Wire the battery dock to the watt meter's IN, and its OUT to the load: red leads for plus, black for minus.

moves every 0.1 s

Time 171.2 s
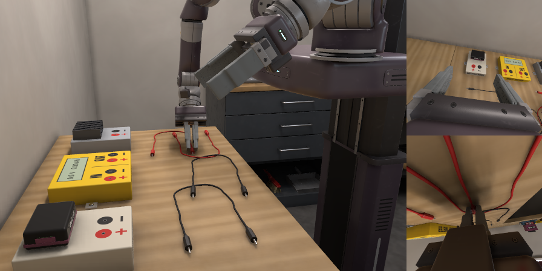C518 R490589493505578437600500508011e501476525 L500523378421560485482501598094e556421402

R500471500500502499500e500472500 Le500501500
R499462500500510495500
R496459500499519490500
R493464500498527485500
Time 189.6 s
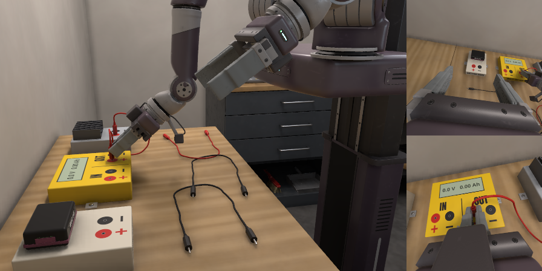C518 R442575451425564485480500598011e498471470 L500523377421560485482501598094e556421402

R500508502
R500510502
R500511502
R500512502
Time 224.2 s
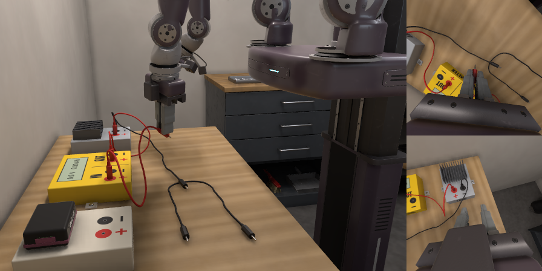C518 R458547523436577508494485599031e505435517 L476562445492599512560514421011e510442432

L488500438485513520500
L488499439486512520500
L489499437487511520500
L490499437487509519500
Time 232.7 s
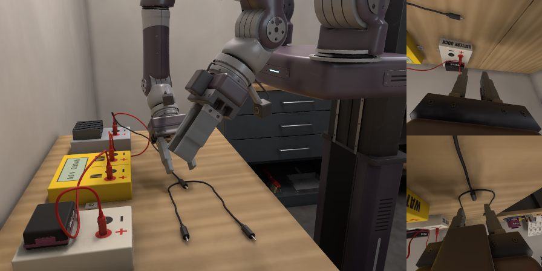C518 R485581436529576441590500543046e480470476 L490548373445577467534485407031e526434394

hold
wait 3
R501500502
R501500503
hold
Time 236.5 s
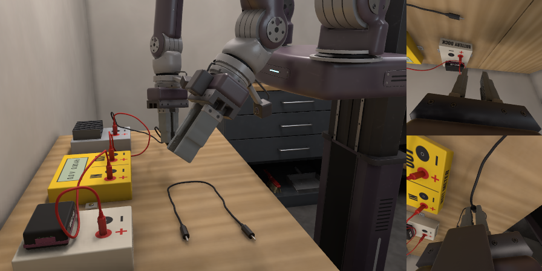C518 R475570457498598483567514573011e492446477 L490548373445577467534485407031e526434394

R473501527515486518500
R467500522516485520500
R461499513515484522500
R458498502515483524500
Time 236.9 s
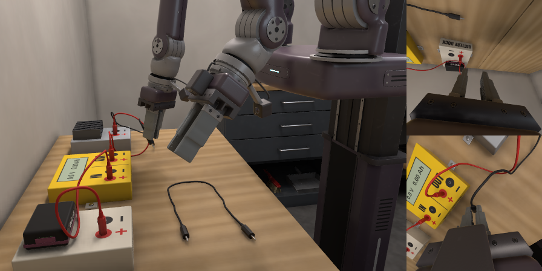C518 R463570465475597499548513587011e496449477 L490548373445577467534485407031e526434394

R458497495514482524500
R462496492514483524500
R469496492512484524500 L501499501
R478496493511485523500
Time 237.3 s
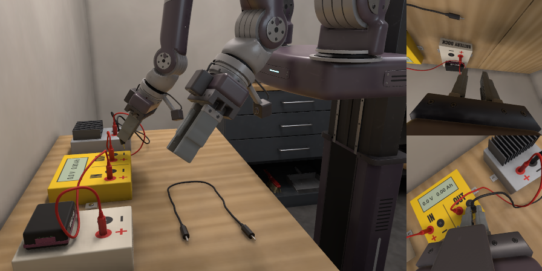C518 R444569463439579508518504598011e497458472 L490548373445577467534485407031e526434395

R486497495508488519500
R494499497503493511500
R498503499500497505500
R500505500
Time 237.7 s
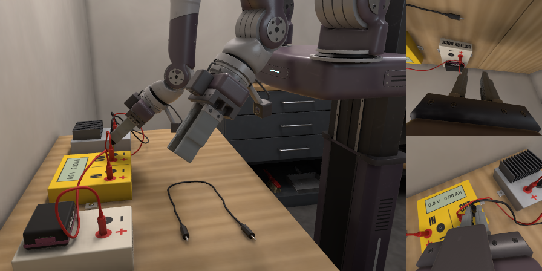C518 R441569461425566505507500600011e498464469 L490548373445577467534485407031e526434395

R500504501
R501502501
hold
hold
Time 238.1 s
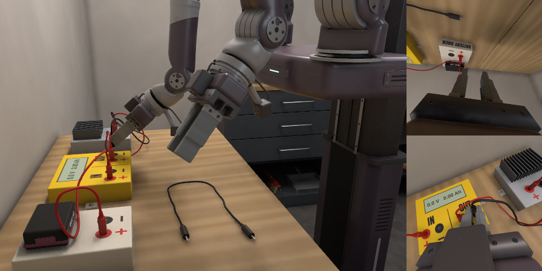C518 R440570461425566505506500600011e498466469 L490548373445577467534485407031e526434394

hold
R500501501
R500503500
R500504500
R501504500
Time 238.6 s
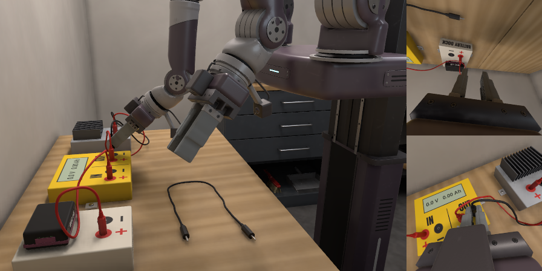C518 R440572460425566505507500600011e498467469 L490548373445577467534485407031e526434394

R501504501
R501504501
R501504501
R501504501
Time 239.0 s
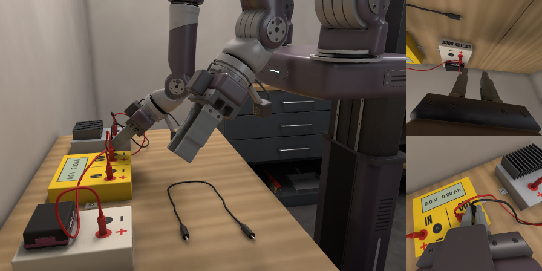C518 R440574460425566505507500600011e497469468 L490548373445577467534485407031e526434394

R501505501
R501505501
R501506501
R501507501
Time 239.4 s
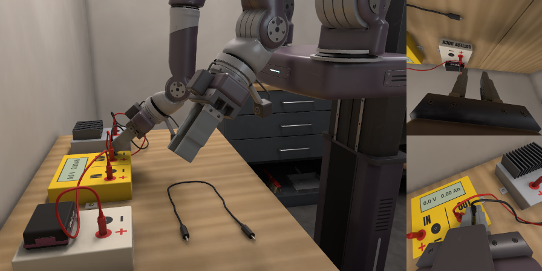C518 R440575460424565505507500600011e497471468 L490548373445577467534485407031e526434394

R501508501
R501508501
R501508501
R501510501
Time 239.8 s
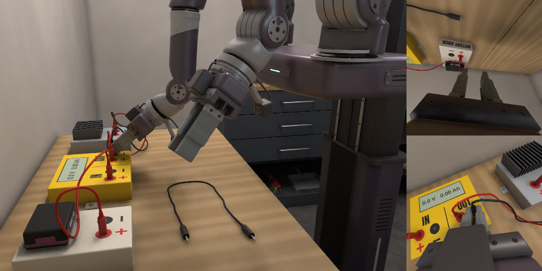C518 R440576460424564505507500600011e497472467 L490548373445577467534485407031e526434394

R501511501500499498500
hold
R499501500500500500500
R500501501500500498500
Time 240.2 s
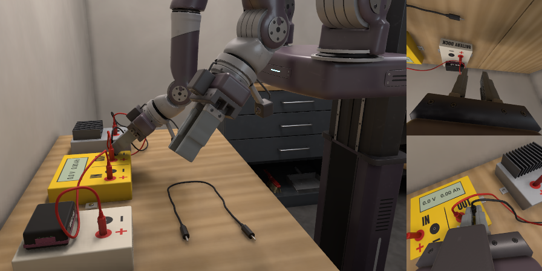C518 R440576460422563505507500600011e497473467 L490548373445577467534485407031e526435394

hold
hold
hold
hold
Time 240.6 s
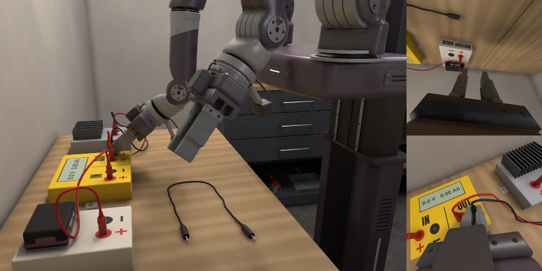C518 R440576460423564505507500600011e497472467 L490548373445577467534485407031e526434395

R501501501500499498500
R501500501
R501499501
hold
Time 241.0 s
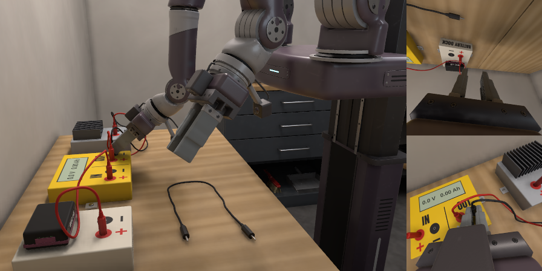C518 R440576460424565505506500600011e497471468 L490548373445577467534485407031e526434395

hold
R501499501500500500520 L505496498499499500500
R502498501 L511492495498498499500
R503495501 L522483487497497497500
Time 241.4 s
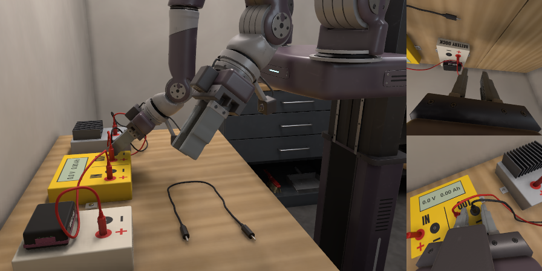C518 R440576460424565505506500600031e497471468 L493546371447577465536482408031e528433395

R506491501 L533475479496495496500
R512482500499498500500 L540474475494494495500e539478505
R518472499499496501500e505487503 L541479475494494495500e540485511
R520468499499496501500e516470503 L536487479495494495500e529492507
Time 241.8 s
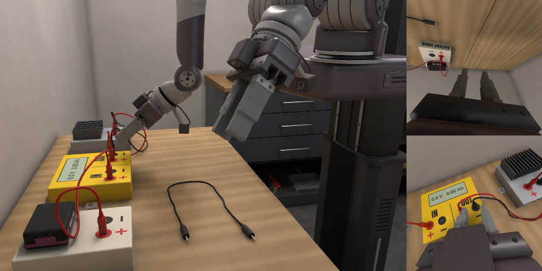C518 R445569460424565502503501600031e500464468 L507537361454577456540474412031e544424397

R519469497498498501500 L528494483496495496500e514497500
R516480493495502498500 L516498490497497498500e505500497
R514492487491506493500 L506500496498498499500e501501498
R515499477486510489500 Le499501500
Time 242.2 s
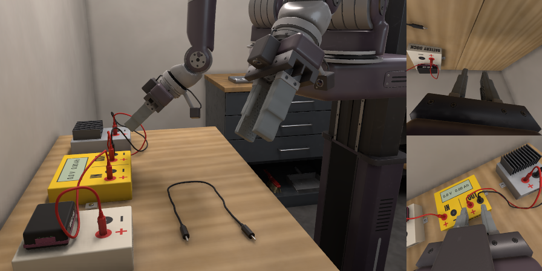C518 R453560455428569497507511599031e507454469 L515535356459577451544469416031e548423396

R517501468483513485500
R521501461481513483500 L501499501
R523501458481513483500
R523501457481513482500
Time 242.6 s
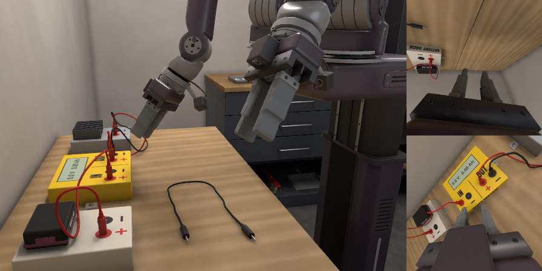C518 R462560438445583489532533589031e511449466 L515535356459577450544469416031e548423396

R523501456480514480500
R523500455479514479500
R523499455480514478500
R523498456481514476500
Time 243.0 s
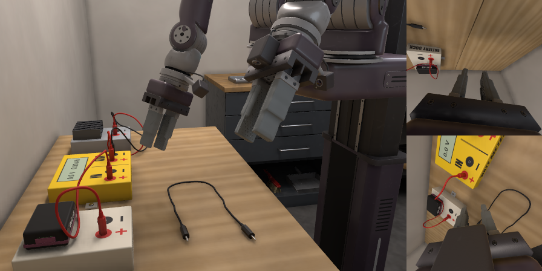C518 R472561418469591473561541567031e511448463 L515535356459577450544469416031e548423396

R524499455480513474500
R524502455481513473500
R523507455481513472500
R523517457482513471500
